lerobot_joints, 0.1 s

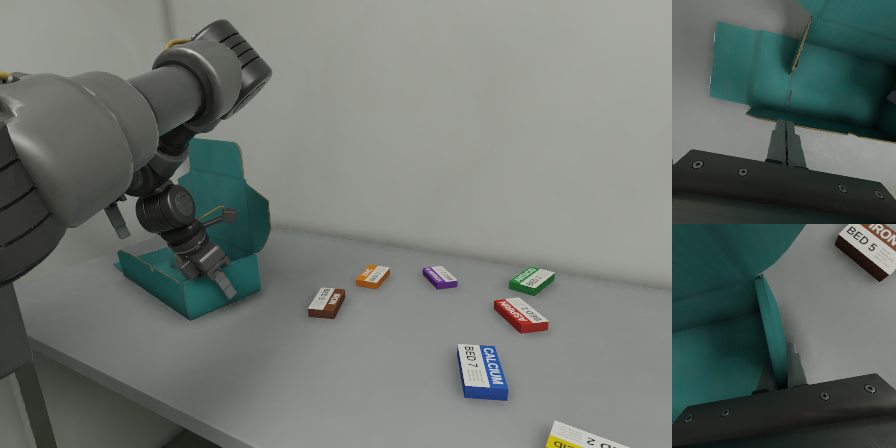R joints 107 -5 -125 103 -67 -13 37, 541 -63 31, 42 -16 -89, -35 -94 0, 9. L joints 112 33 -112 111 -65 3 -33, 542 205 123, 21 -12 -97, -36 -93 4, 0. Torso joints 634. Base. Camera -78 -608 403, 86 42 -29, 43 -90 -4
{"right_j1.pos": 106.7, "right_j2.pos": -5.0, "right_j3.pos": -125.3, "right_j4.pos": 102.6, "right_j5.pos": -66.6, "right_j6.pos": -12.8, "right_j7.pos": 36.5, "right_grip.pos": 8, "left_j1.pos": 111.9, "left_j2.pos": 33.3, "left_j3.pos": -111.9, "left_j4.pos": 111.4, "left_j5.pos": -65.1, "left_j6.pos": 3.2, "left_j7.pos": -33.0, "left_grip.pos": 0, "t1.pos": 634.5, "forward.pos": 0.0, "left.pos": 0.0, "turn_left.pos": 0.0}

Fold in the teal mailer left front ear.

{"right_j1.pos": 105.9, "right_j2.pos": -4.4, "right_j3.pos": -126.5, "right_j4.pos": 101.9, "right_j5.pos": -64.8, "right_j6.pos": -14.9, "right_j7.pos": 32.2, "right_grip.pos": 0, "left_j1.pos": 113.1, "left_j2.pos": 38.2, "left_j3.pos": -112.7, "left_j4.pos": 115.2, "left_j5.pos": -67.3, "left_j6.pos": 7.2, "left_j7.pos": -31.4, "left_grip.pos": 0, "t1.pos": 634.9, "forward.pos": 0.0, "left.pos": 0.0, "turn_left.pos": 0.0}
